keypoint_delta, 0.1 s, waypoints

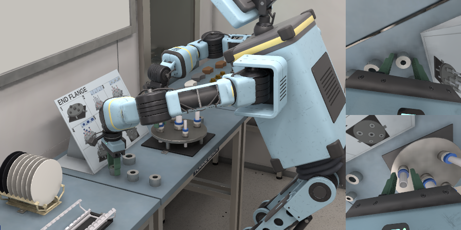R -56 818 1944, 0 100 -1, 59 1 81, 37. L -217 888 1686, 0 100 -1, -47 1 88, 49. Base. Camera 908, 0 37 93, 100 1 0

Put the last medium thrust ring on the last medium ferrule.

R499499499499501498505500505 L499500500512500479489500522 B500500500
